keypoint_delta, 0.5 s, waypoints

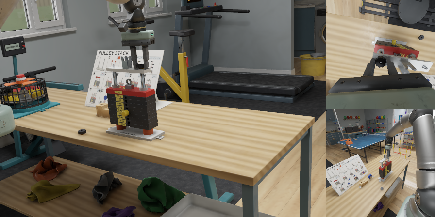R -102 237 1383, 0 100 0, -93 0 38, 32. Base. Camera 1294, -3 28 96, 100 9 0

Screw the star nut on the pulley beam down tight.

R502500501453500477543500521 B500500500
